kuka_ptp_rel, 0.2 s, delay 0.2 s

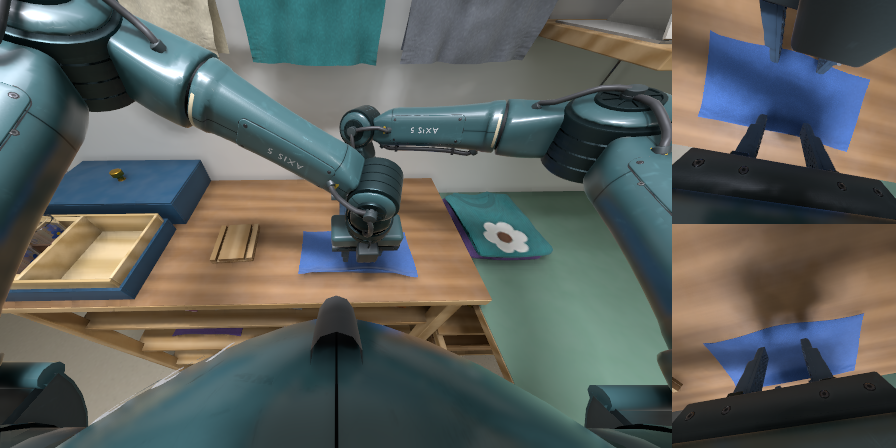R joints 96 17 -104 82 -72 85 61, 454 -45 45, -21 -1 -98, 2 -100 0, 46. L joints 114 1 -115 109 -86 63 -75, 365 -48 47, 21 0 -98, 2 -100 0, 47. Torso joints 321. Base. Head 0 48. Camera 108 0 427, 67 0 -74, 0 -100 0

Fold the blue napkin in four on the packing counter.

R: PTP_REL {A1 -0.75, A2 0.00, A3 -0.40, A4 0.38, A5 -0.65, A6 -0.83, A7 0.32}
L: PTP_REL {A1 -0.98, A2 -0.31, A3 -0.91, A4 -0.59, A5 -1.05, A6 -0.66, A7 0.11}
